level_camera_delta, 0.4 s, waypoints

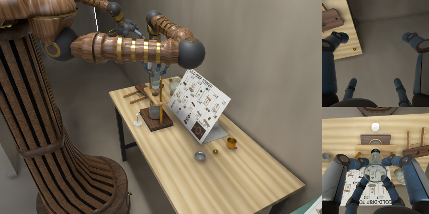R -27 590 1171, 1 100 0, 37 0 93, 52, tips 0 -36 178, 36 -1 177, 0 35 177, -35 0 177. L -197 591 1651, 32 86 39, -89 13 43, 178, tips 0 99 179, 99 0 179, 0 -99 179, -98 0 179. Base. Camera 1642, 0 58 82, 100 0 0

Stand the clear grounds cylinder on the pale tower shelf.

R500504500501500500485t500512495i482501492m500482493r518500493 L500500500500500500501t500500500i500500500m500499500r500500500 B500500500
